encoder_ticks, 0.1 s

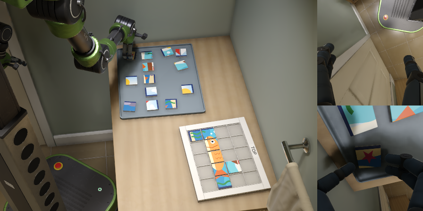R joints -15 16 58 11 -34 164, 585 -76 836, 0 0 -100, -91 -40 0, 51, tips 0 -35 131, 12 33 132, -12 33 132. L joints 3 -44 123 0 -108 0, 157 226 914, 21 1 -98, -98 -5 -21, 126, tips 0 75 145, 12 -74 147, -12 -74 147. Torso joints 801. Base. Camera -559 -908 2253, 53 31 -79, 51 -86 0
1881,2225,2709,2170,1657,3916,51,0,-35,131,12,33,132,-12,33,132,2087,1551,3452,2044,823,2043,126,0,75,145,12,-74,147,-12,-74,147,801,0,0,2048

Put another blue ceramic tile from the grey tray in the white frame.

1882,2228,2699,2173,1663,3912,51,0,-35,131,12,33,132,-12,33,132,2087,1551,3452,2044,823,2043,126,0,75,145,12,-74,147,-12,-74,147,801,0,0,2048
